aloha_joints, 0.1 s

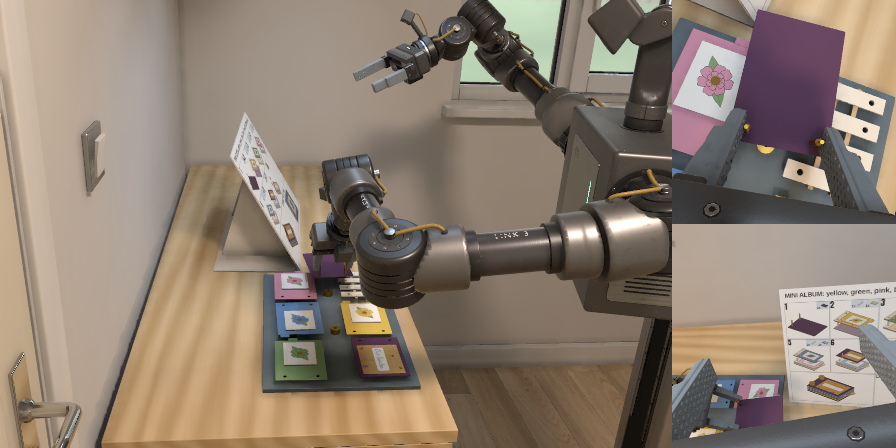R joints 123 60 -77 128 -67 -10 -42, 543 -256 1236, 82 39 -42, 43 -90 2, 110. L joints 79 13 -73 90 -69 -13 -90, 575 -47 899, 20 -53 -82, -93 -36 1, 58. Torso joints 658. Base. Camera 406 1194 1483, 12 -92 -37, -99 -15 4
[1.378, 0.234, -1.271, 1.572, -1.204, -0.227, -1.565, 0.53, 2.141, 1.047, -1.344, 2.235, -1.174, -0.172, -0.729, 1.00, 0.658, 0.000, 0.000, 0.000]

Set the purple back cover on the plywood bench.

[1.397, 0.102, -1.297, 1.461, -1.184, -0.227, -1.588, 0.47, 2.140, 1.049, -1.343, 2.236, -1.172, -0.171, -0.730, 1.00, 0.658, 0.000, 0.000, 0.000]
